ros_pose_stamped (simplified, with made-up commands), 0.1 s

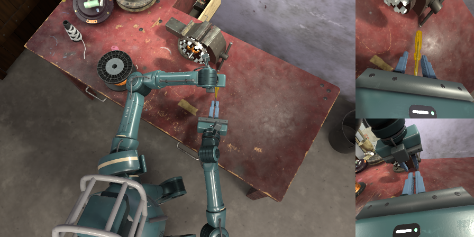R 443 374 151, 34 92 -17, 94 -35 0, 6. L 463 480 121, 19 30 -93, 94 -32 9, 34. Camera 320 -16 1256, -3 32 -95, 97 -21 -10
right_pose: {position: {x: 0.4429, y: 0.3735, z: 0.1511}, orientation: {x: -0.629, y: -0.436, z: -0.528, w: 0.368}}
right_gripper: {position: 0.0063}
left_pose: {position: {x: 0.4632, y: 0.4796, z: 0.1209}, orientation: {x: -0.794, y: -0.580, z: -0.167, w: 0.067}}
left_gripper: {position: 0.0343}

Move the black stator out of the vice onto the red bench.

right_pose: {position: {x: 0.4430, y: 0.3735, z: 0.1512}, orientation: {x: -0.628, y: -0.435, z: -0.529, w: 0.368}}
right_gripper: {position: 0.0001}
left_pose: {position: {x: 0.4443, y: 0.4922, z: 0.1264}, orientation: {x: -0.765, y: -0.604, z: -0.222, w: 0.032}}
